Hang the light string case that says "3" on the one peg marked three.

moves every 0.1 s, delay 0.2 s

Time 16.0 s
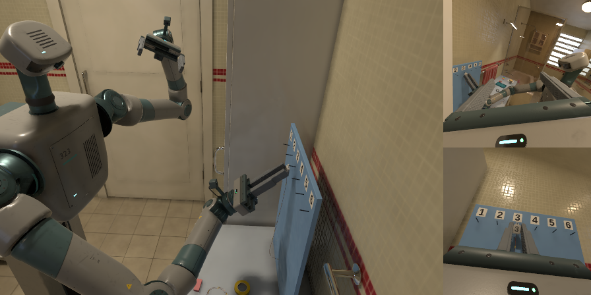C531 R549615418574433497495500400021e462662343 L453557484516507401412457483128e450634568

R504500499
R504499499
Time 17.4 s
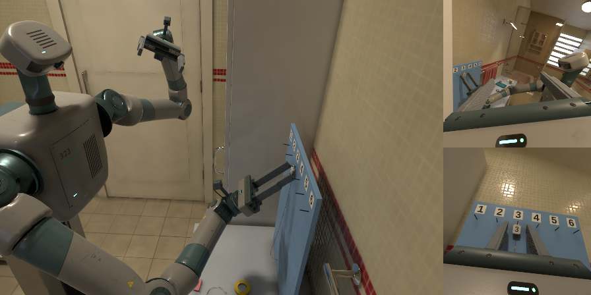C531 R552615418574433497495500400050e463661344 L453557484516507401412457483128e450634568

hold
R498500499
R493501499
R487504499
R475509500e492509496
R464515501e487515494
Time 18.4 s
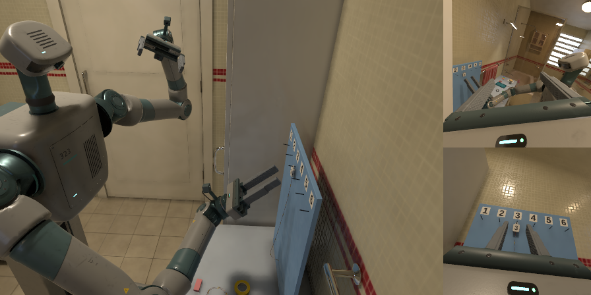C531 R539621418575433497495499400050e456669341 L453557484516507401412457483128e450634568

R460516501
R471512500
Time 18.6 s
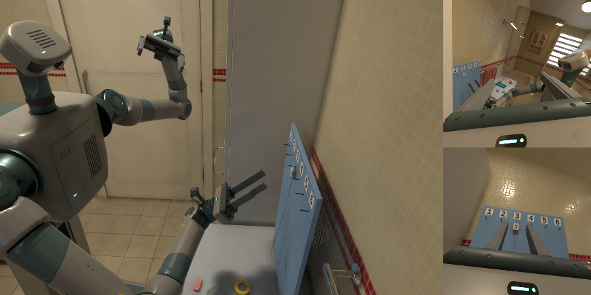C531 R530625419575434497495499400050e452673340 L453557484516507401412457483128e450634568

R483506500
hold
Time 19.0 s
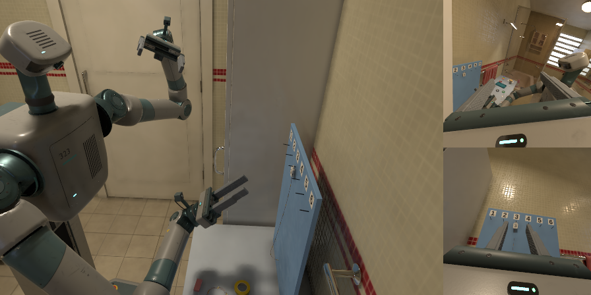C531 R520630419574433497495500400050e447676339 L453557484516507401412457483128e450634568

hold
hold
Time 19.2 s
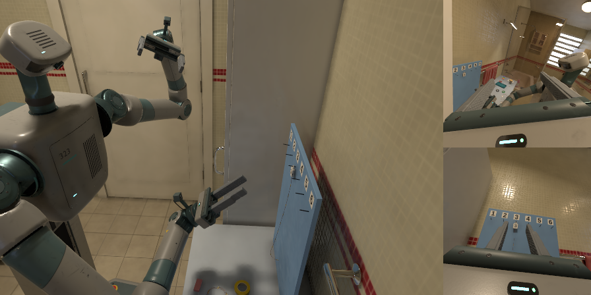C531 R520630419574433497495500400050e448676339 L453557484516507401412457483128e451634568

hold
hold
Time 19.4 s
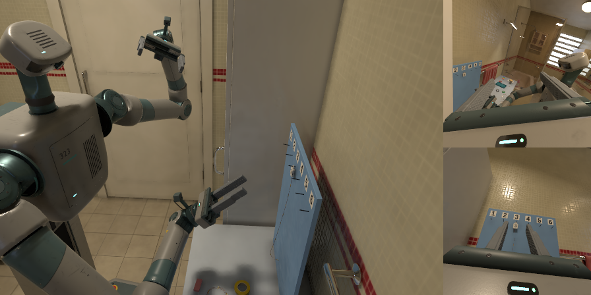C531 R520630419574433497495500400050e448676339 L453557484516507401412457483128e451634568

hold
hold
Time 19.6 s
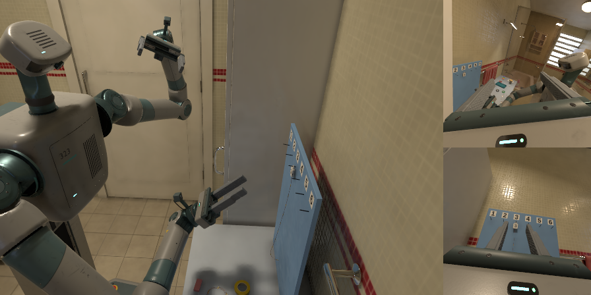C531 R520630419574433497495500400050e448676339 L453557484516507401412457483128e450634568

hold
hold
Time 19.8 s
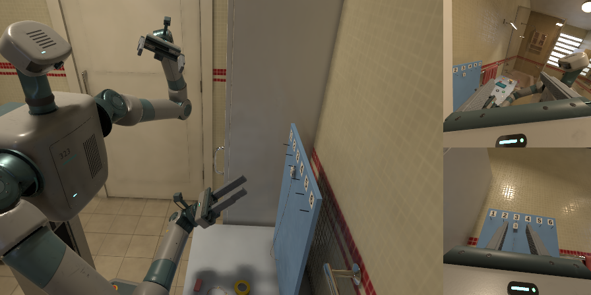C531 R520630419574433497495500400050e448676339 L453557484516507401412457483128e450634568

done
